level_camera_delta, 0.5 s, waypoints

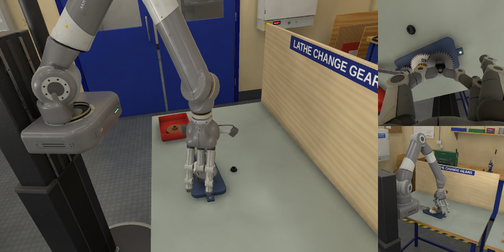R 8 536 639, 0 100 0, -26 0 -97, 9, tips 0 -19 158, 30 98 176, 0 14 160, -30 95 176. Base. Camera 619, -4 51 86, 100 9 0

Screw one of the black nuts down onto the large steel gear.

R498501502499635501491t500505498i500500500m500493496r500500500 B500500500
